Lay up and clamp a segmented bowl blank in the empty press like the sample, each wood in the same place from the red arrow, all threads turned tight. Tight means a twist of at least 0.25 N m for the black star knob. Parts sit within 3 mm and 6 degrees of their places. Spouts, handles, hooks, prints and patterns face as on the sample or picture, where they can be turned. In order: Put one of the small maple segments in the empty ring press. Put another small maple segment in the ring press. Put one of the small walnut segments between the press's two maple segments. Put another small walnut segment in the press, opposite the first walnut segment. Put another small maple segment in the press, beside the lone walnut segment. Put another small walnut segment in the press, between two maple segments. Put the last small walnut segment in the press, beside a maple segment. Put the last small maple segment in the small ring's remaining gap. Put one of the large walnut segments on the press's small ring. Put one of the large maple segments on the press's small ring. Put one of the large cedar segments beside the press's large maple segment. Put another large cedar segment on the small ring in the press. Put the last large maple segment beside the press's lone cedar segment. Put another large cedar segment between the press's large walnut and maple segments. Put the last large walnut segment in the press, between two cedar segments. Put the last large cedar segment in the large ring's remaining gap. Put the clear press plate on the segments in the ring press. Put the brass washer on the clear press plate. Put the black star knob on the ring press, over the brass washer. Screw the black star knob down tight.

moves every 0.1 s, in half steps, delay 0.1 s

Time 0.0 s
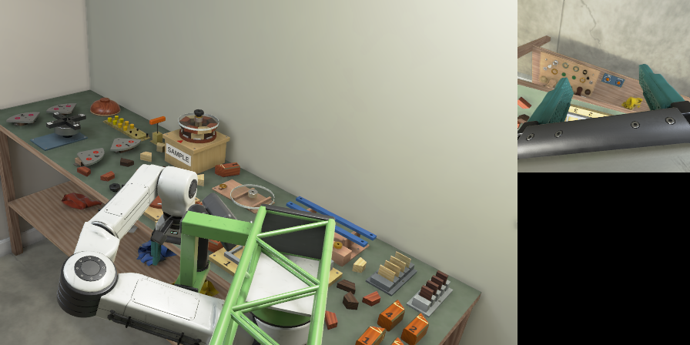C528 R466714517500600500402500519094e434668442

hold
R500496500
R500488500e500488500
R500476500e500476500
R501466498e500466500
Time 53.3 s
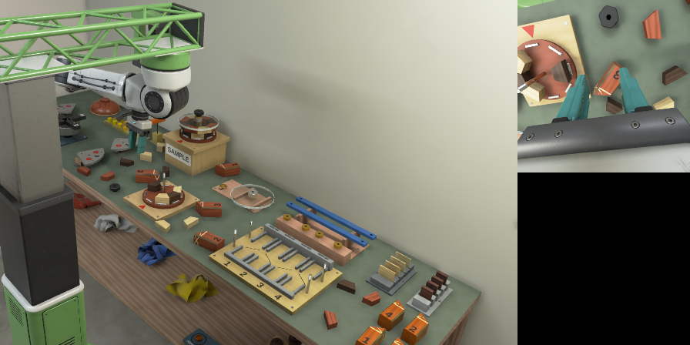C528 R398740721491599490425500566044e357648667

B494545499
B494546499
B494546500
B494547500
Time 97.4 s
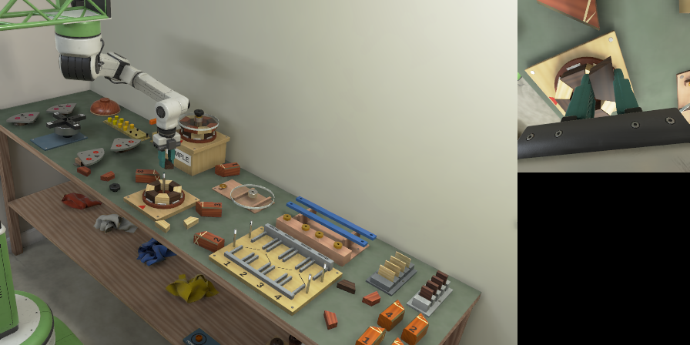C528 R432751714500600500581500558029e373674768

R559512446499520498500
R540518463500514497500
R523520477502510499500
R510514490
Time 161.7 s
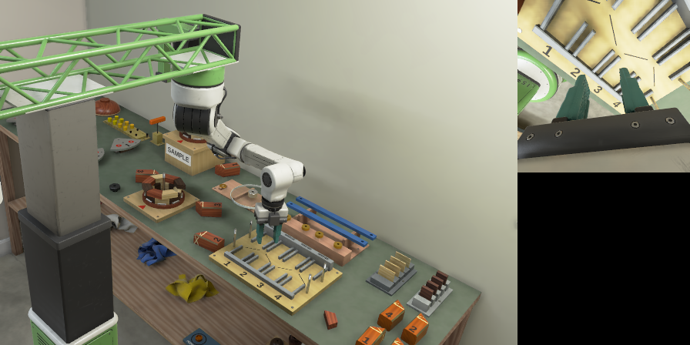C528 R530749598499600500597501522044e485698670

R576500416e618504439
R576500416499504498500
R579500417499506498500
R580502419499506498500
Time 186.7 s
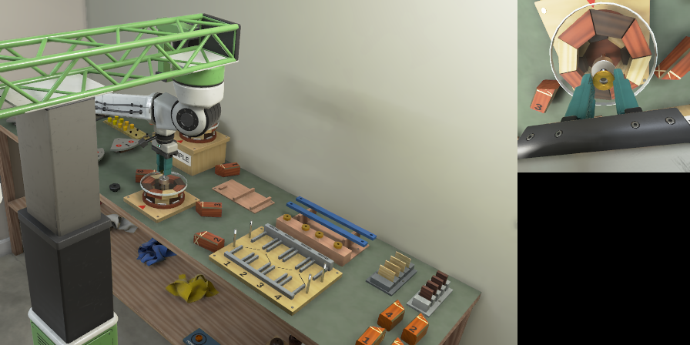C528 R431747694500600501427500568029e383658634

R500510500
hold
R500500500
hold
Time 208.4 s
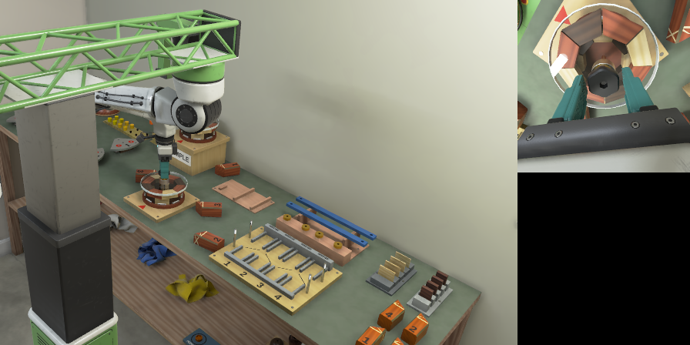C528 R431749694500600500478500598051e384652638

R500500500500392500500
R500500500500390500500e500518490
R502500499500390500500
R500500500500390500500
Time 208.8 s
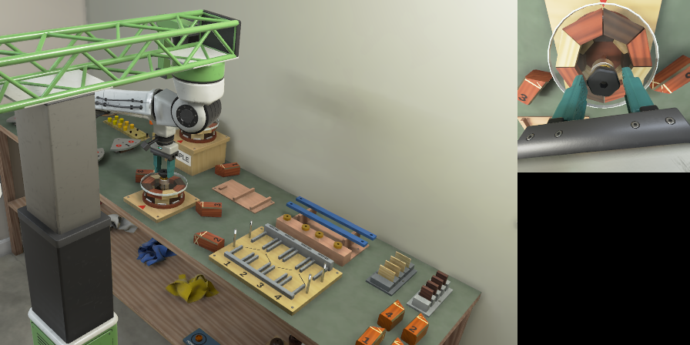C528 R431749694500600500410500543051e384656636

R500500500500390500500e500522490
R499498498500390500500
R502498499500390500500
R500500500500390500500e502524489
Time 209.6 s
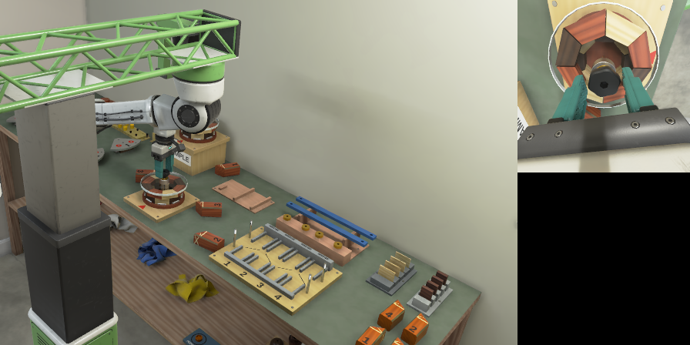C528 R431749694500600500460500408051e384667630

R500500500500390500500
R500500500500398500500e505530487
R500498500500436500500
R500498500501476502500
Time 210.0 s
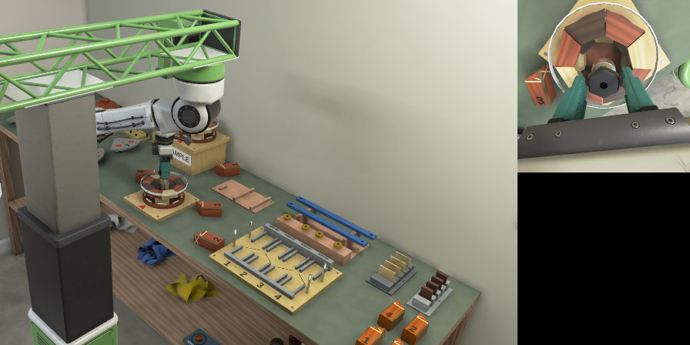C528 R431749694500600500533500406051e385673627

hold
R502500499500500500481
hold
hold
R500500500
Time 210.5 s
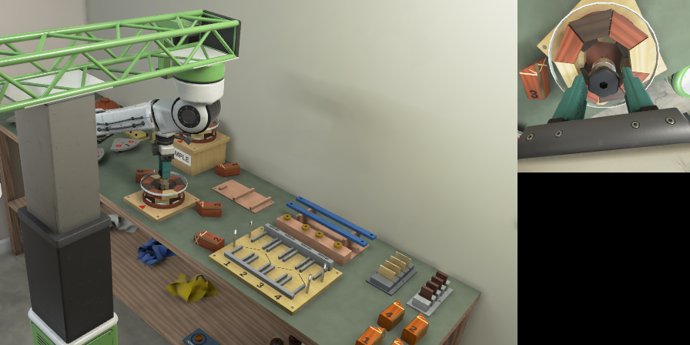C528 R431749694500600500538500408051e386674627

hold
hold
hold
hold
R500500500500508500500
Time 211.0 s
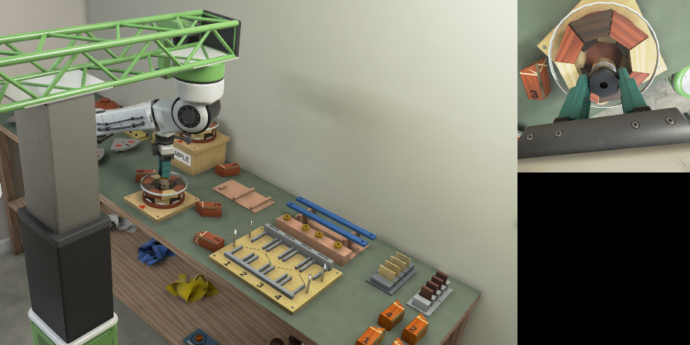C528 R431749694500600500538500407041e386674627

R500500500500544500500
R500500500500586500500e495472511
R500500500500606500500
R500500500500608500500e494464516
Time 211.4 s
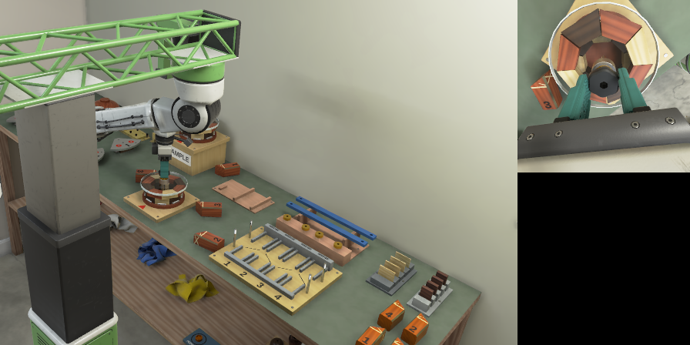C528 R431749694500600500507500400041e385671628

R500500500500610500500
R500500500500610500500
R500500500500610500500e499472516
R500500500500610500500
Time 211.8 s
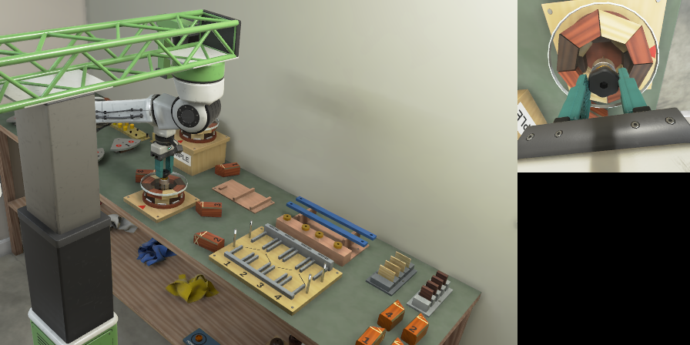C528 R431749694500600500433500426041e384665631

R500500500500610500500
R500500500500610500500e501474516
R500500500500610500500
R501500502501610502500
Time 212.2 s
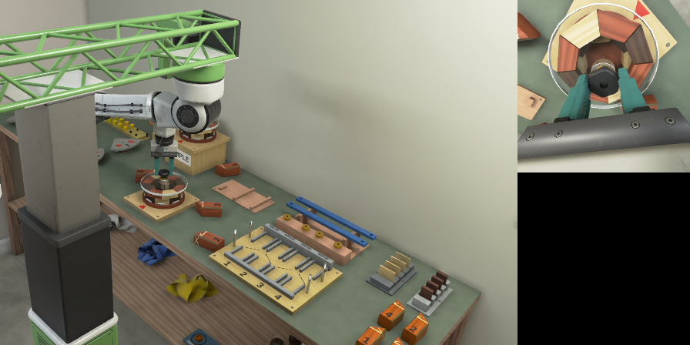C528 R431749694500600500400500497041e384659634

R501500502501610502500e503478515
R501500502500610500500
R501500502500610500500
R501500502501610502500e503480512
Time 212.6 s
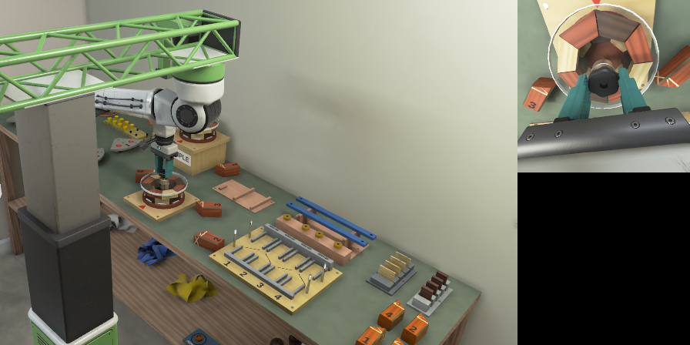C528 R431749694500600500428500570041e384654636

R501500502501610502500
R503500501500610500500
R502500499500610500500e503480512
R502500499500610500500
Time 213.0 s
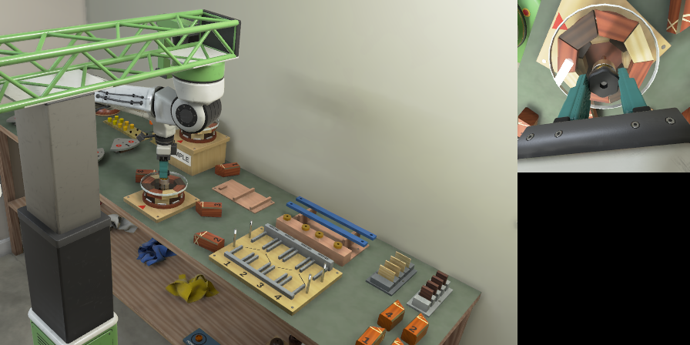C528 R431749694500600500501500600041e385651638

R502500499500610500500
R502500499500610500500
R502500499500610500500e503486508
R502500499500610500500
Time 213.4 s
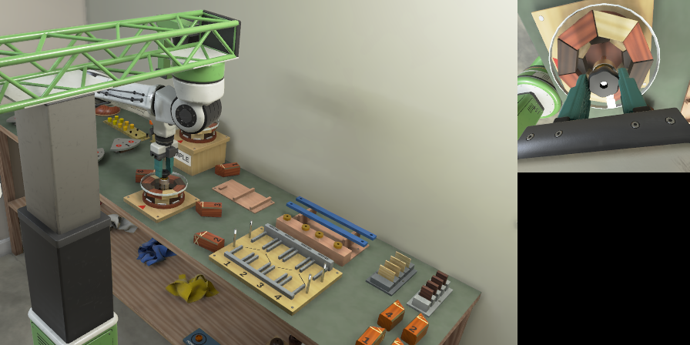C528 R431749694500600500573500569041e385648640

R502500499500610500500
R502500499500602500500e503488505
R502500499500564500500
R500500500500524500500
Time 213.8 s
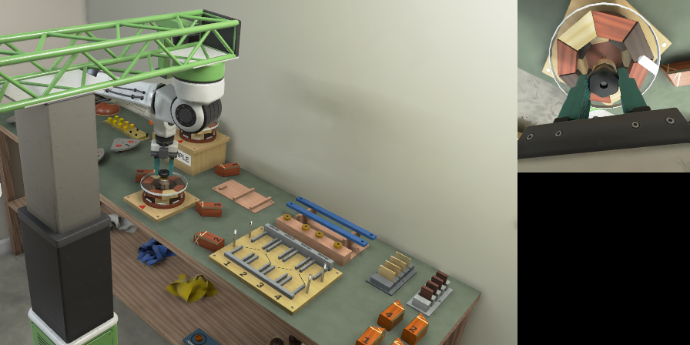C528 R431749694500600500600500497041e386645642

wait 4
R501502497
R501504497
hold
hold
R500506500500500500510
hold
hold
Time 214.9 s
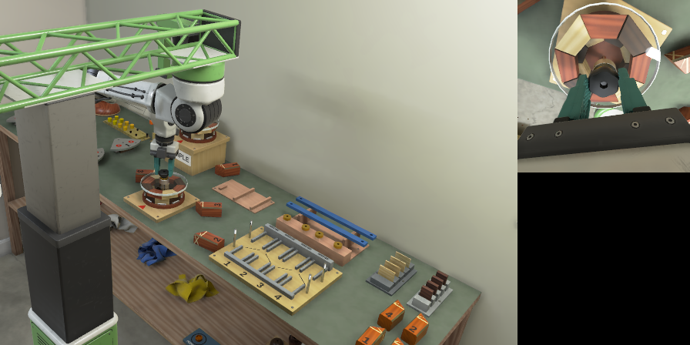C528 R431749694500600500599500486041e386645642

hold
hold
hold
R499498498500476500500
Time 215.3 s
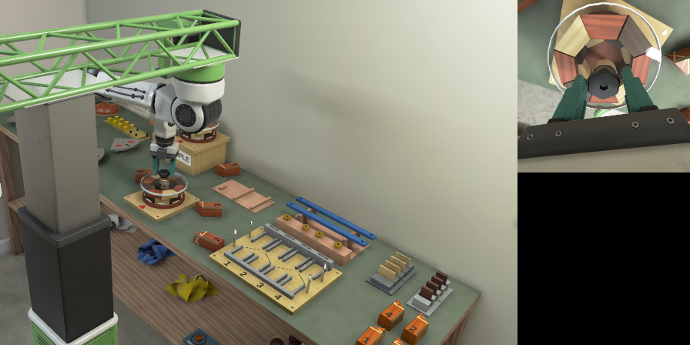C528 R431750694500600500599500486051e386646642

R499498498500434500500
R502498499500402500500e498506494
R502500499500392500500
R500500500500390500500
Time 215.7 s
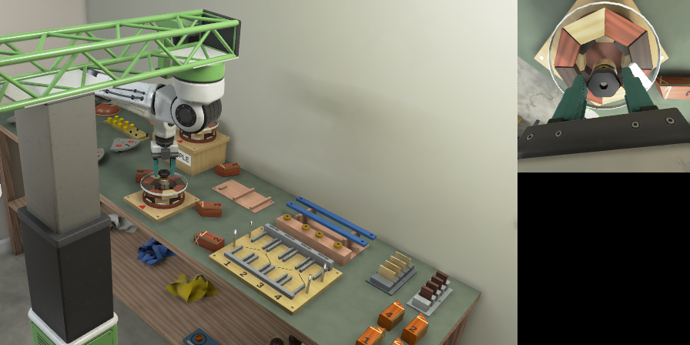C528 R431750694500600500593500537051e386647641

R500500500501390502500e497510492
R500500500501390502500
R500500500500390500500e497510492
R500498500500390500500
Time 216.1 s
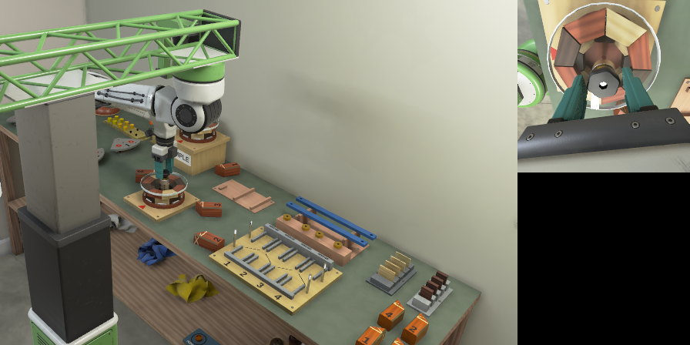C528 R431750694500600500538500593051e385650640

R500498500500390500500
R502500499500392500500e498516489
R500500500500392500500
R500500500500390500500
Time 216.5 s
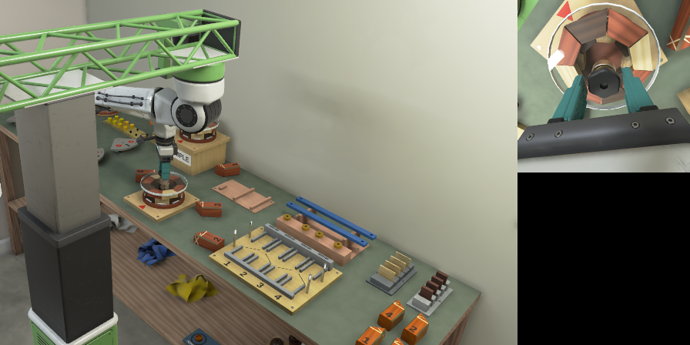C528 R431750694500600500460500591051e385653638

R499500498500390500500e498516489
R500498500501390502500
R500500500500390500500
R502500499500390500500e499524488
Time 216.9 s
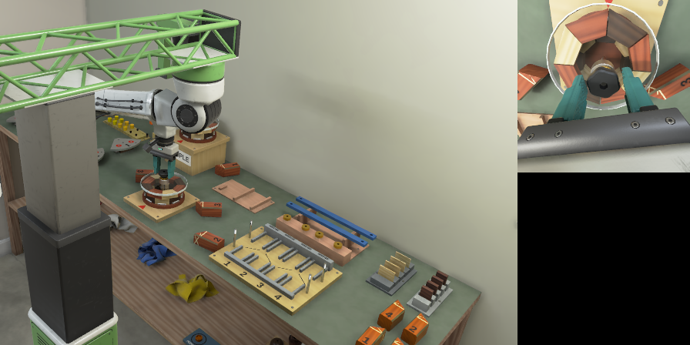C528 R431750694500600500406500534051e384657636

R500500500500390500500
R500500500500390500500e501522487
R500500500500390500500
R502500499500392500500
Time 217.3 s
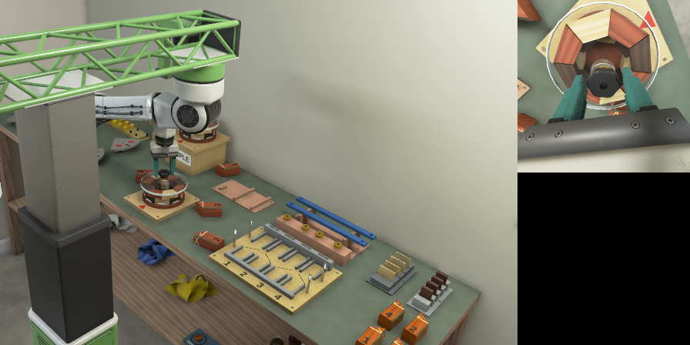C528 R431750694500600500411500455051e384662633

R500500500501392502500e503526486
R500498500500390500500
R500498500500390500500e504526488
R500500500500390500500
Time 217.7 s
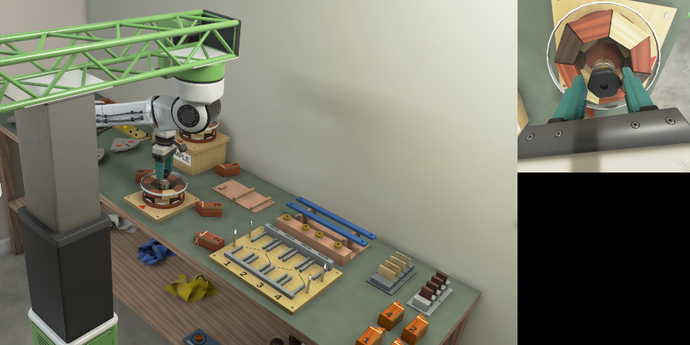C528 R431750694500600500470500405051e385668630

R500500500500390500500
R500500500500414500500e505526487
R500500500501458502500
hold
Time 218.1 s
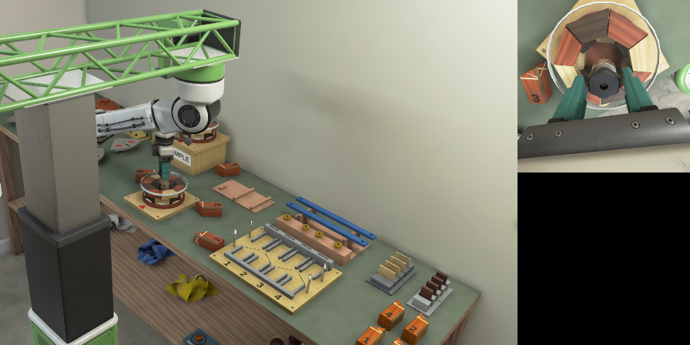C528 R431750694500600500537500407051e386675627

R502500499
R502500499500500500481
hold
hold
hold
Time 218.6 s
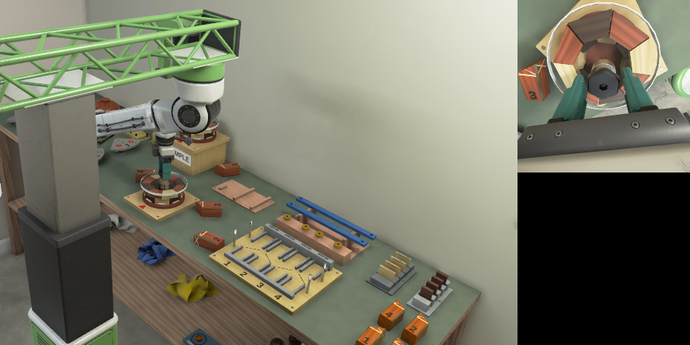C528 R431750694500600500538500408051e386675627

hold
hold
hold
hold
R499498498500524500500
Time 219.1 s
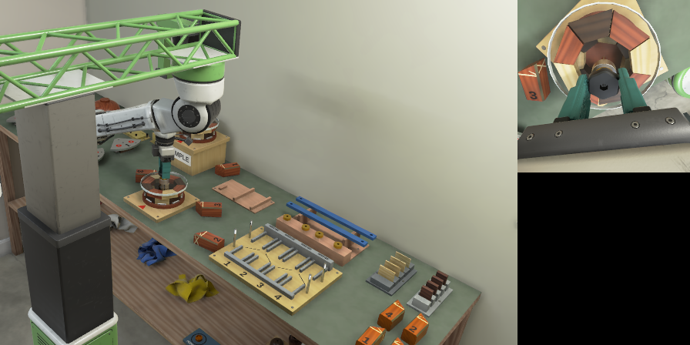C528 R431750694500600500538500408041e386675627

R499500498500568500500
R499500498500598500500e493466515
R499500498500608500500
R500500500500610500500
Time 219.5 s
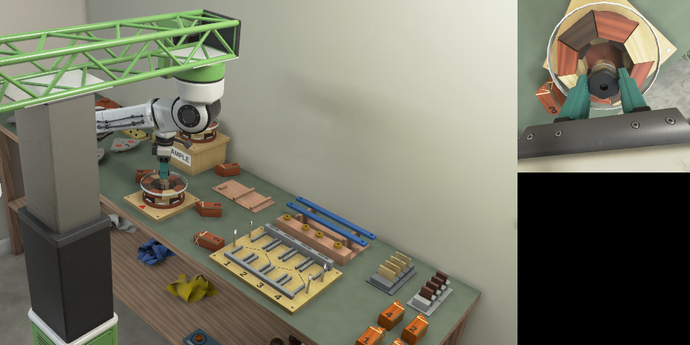C528 R431750694500600500498500400041e385671629

R498500501498610501500e497468517
R498500501498610501500
R498500501498610501500
R498500501498610501500e500470517
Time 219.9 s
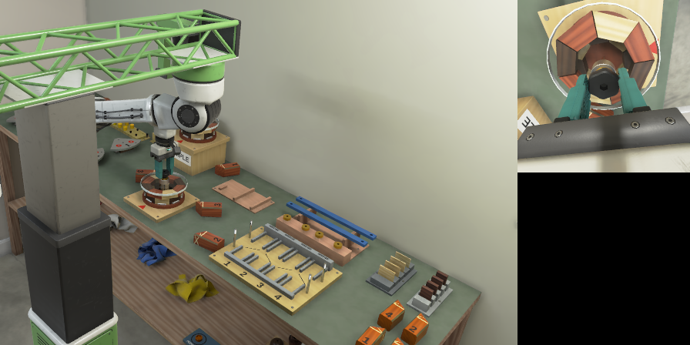C528 R431750694500600501426500432041e384665631

R498498501498610501500
R499498503498610501500e501470519
R501498502499610503500
R501498502501610502500
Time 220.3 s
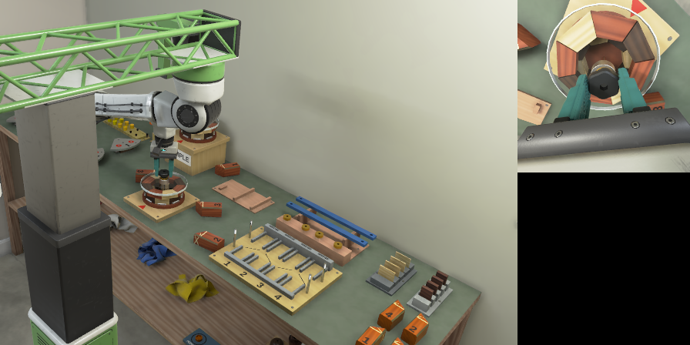C528 R431750694501600500400501507041e384659634

R501498502501610502500e504474517
R501498502501610502500
R501498502501610502500
R501498502501610502500e505480514
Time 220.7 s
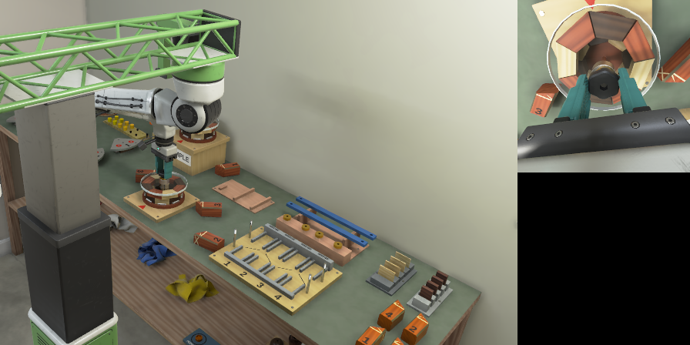C528 R431750694500600500435500576041e384654637

R503498501501610502500
R503498501501610502500
R503498501501610502500e503480512
R503498501500610500500
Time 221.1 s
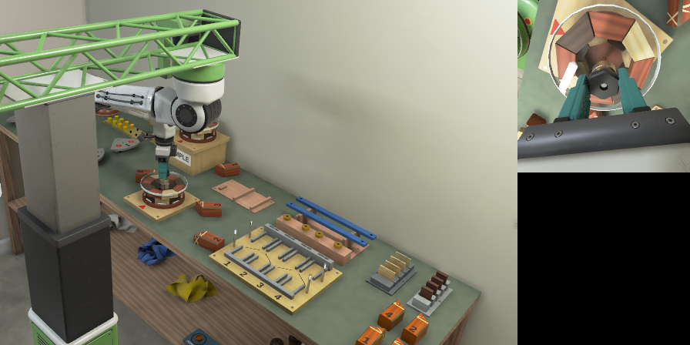C528 R431750694500600500510500599041e385651639

R502498499500610500500
R502498499500610500500e503484508
R502498499500610500500
R502498499500610500500
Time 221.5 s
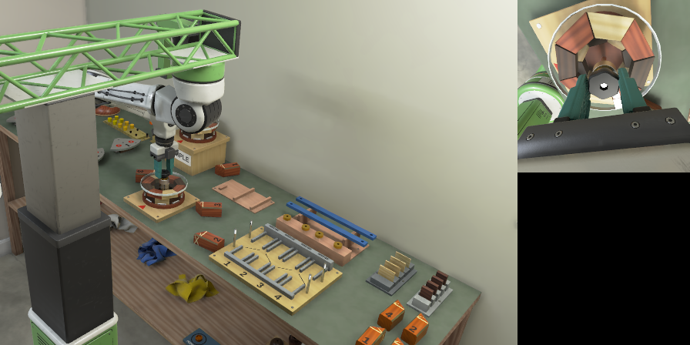C528 R431750694500600500579500561041e386648641

R502498499500610500500e503484508
R501498497500586500500
R501498497500544500500
hold
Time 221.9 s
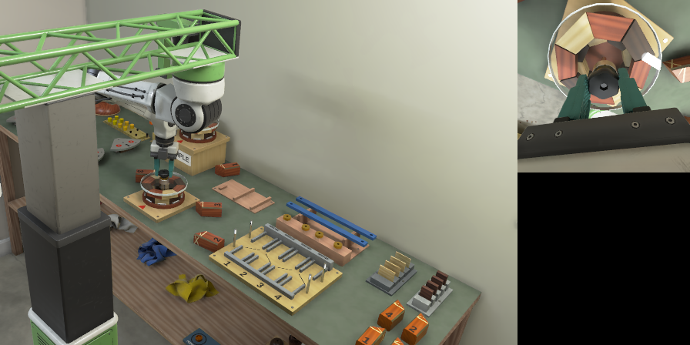C528 R431750694500600500600500497041e386645643

hold
hold
R501498497500498500510
hold
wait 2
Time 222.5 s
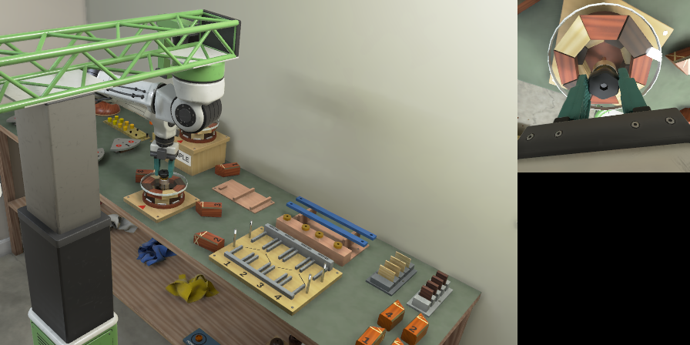C528 R431750694500600500599500486041e386645643

hold
R500500500500500500500
R500500500500476500500
R500500500500434500500
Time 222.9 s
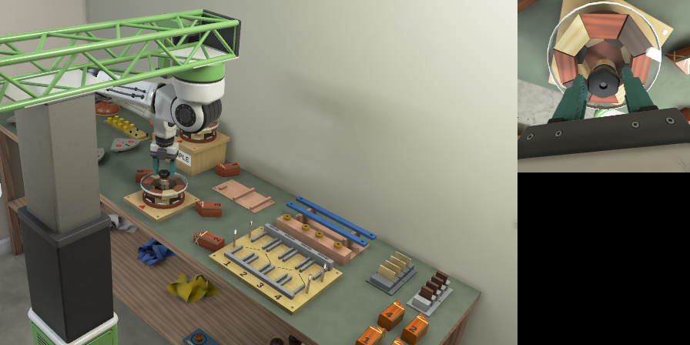C528 R431750694500600500599500486051e386645643

R500500500500402500500e498508494
R500500500500392500500
R500498500500390500500
R500500500500390500500e497510492
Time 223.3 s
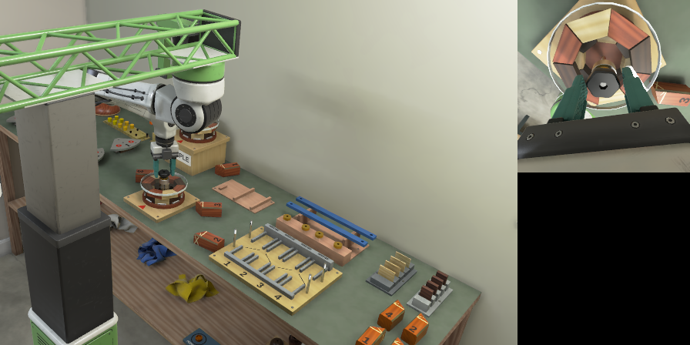C528 R431750694500600500589500546051e386647641

R500500500500390500500
R500500500500390500500
R499498498500390500500e496510491
R500498500501390502500
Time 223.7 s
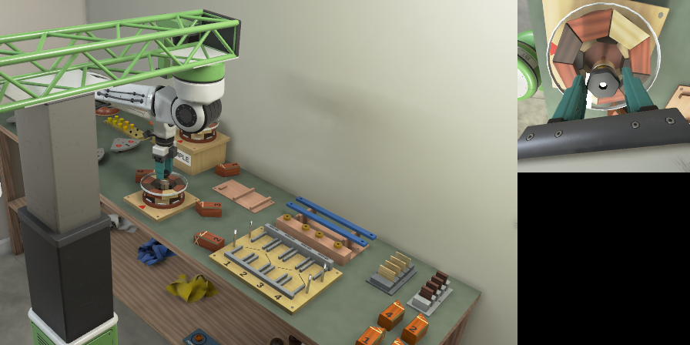C528 R431750694500600500528500596051e385650640

R500500500501390502500
R502500499500392500500
R500500500500392500500e498516489
R500500500500390500500
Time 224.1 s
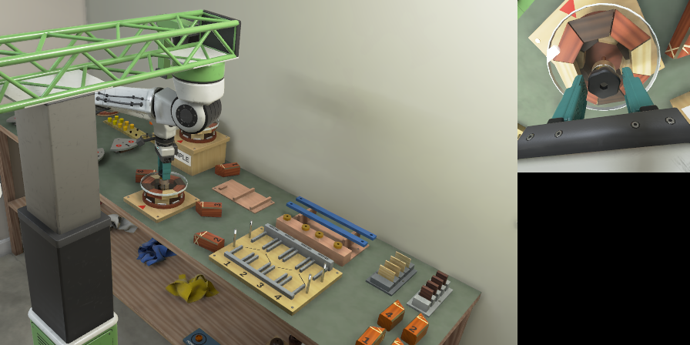C528 R431750694500600500450500587051e384654637

R500500500500390500500
R500500500500390500500e499520488
R502500499500390500500
R500498500500390500500
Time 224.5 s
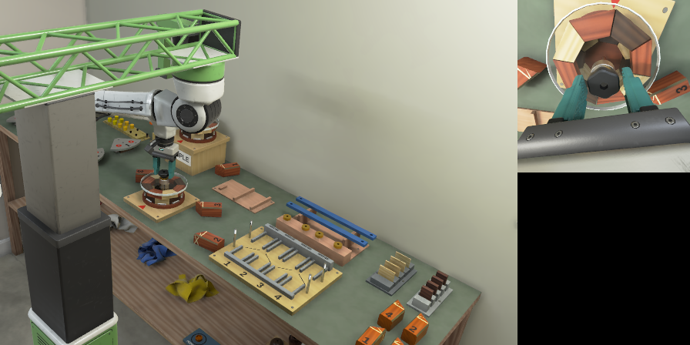C528 R431750694500600500403500524051e384658635

R501500497500390500500e500520490
R500500500500390500500
R502500499500392500500
R500498500500392500500
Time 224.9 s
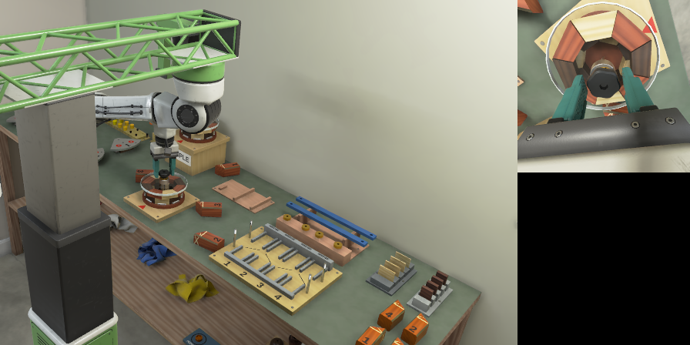C528 R431750694500600500411500455051e384663633

R500498500501390502500e503526486
R500500500501390502500
R500500500500390500500e504530485
R500500500502390499500
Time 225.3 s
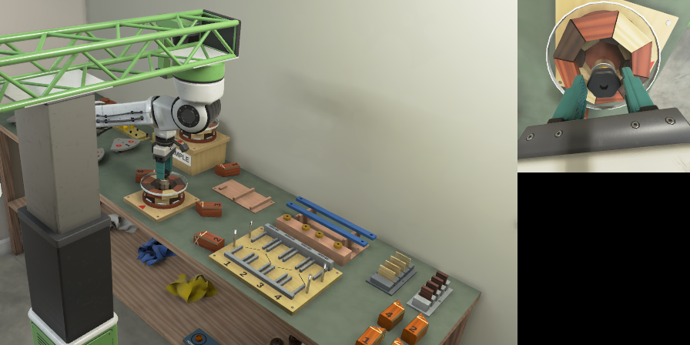C528 R431750694500600500480500402051e385669630

R500500500500414500500
R502500499500458500500e502510496
hold
hold
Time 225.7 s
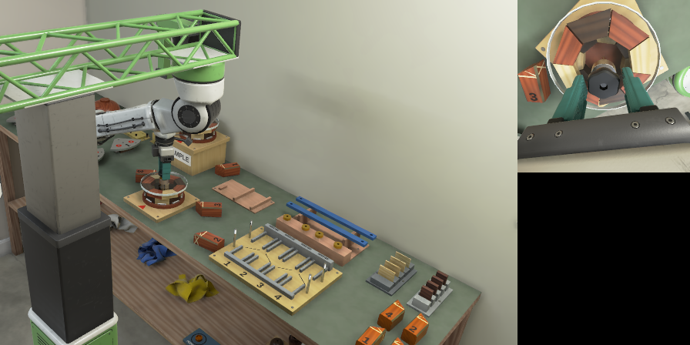C528 R431750694500600500538500407051e386675627

R500500500500500500481
hold
hold
hold
hold
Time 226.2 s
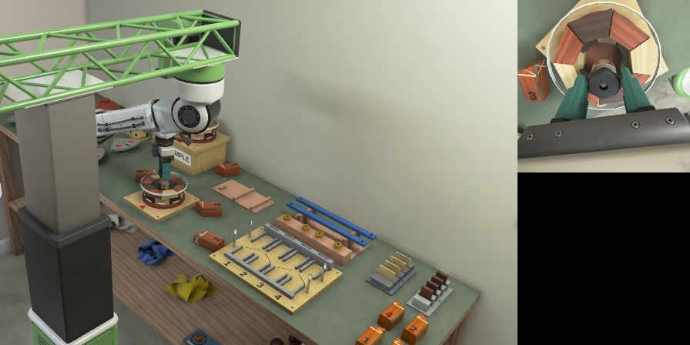C528 R431750694500600500538500408047e386674627

hold
R500498500500524500500
R500498500500568500500
R500498500500598500500e493466515
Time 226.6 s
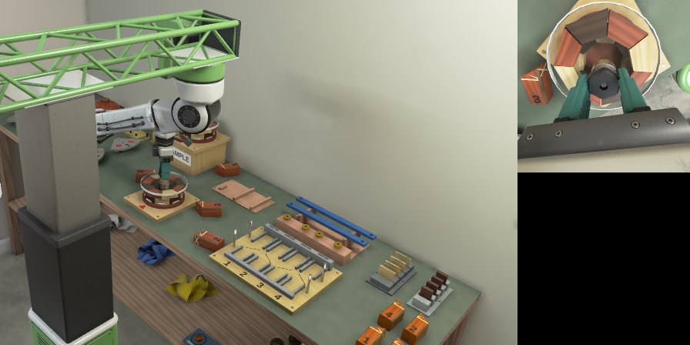C528 R431750694500600500526500403041e386674627

R500498500500608500500
R500498500500610500500
R500498500500610500500e497468517
R500498500500610500500
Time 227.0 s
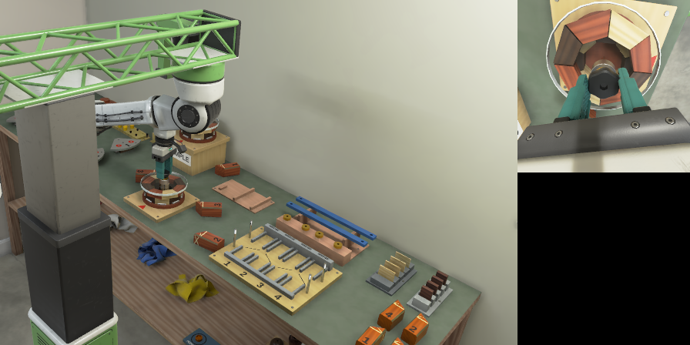C528 R431750694500600500449500414041e385668630

R500498500500610500500
R500498500500610500500e500470517
R500498500500610500500
R500498500500610500500
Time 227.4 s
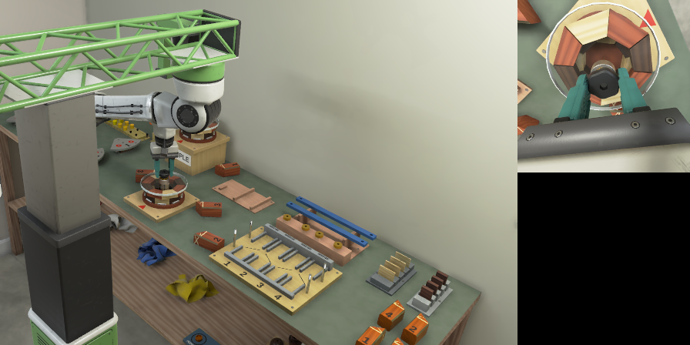C528 R431750694500600500403500477041e384661633

R500498500501610502500e503476515
R501498502501610502500
R501498502501610502500
R501498502501610502500e503476515
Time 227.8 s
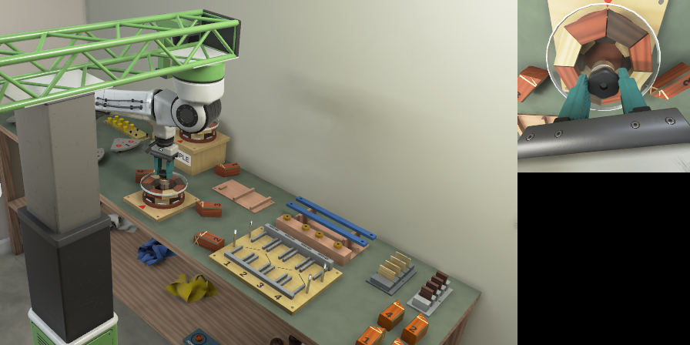C528 R431750694500600500416500554041e384657636

R501498502501610502500
R501498502501610502500
R501498502500610500500e503480512
R500498500500610500500
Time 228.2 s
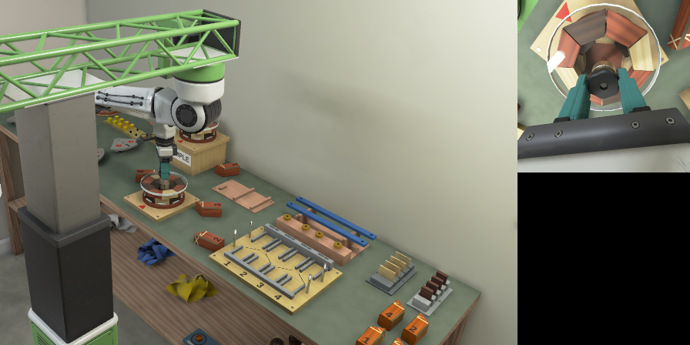C528 R431751694500600500471500596041e385653638

R502498499500610500500
R502498499500610500500e504484509
R502498499500610500500
R502498499500610500500
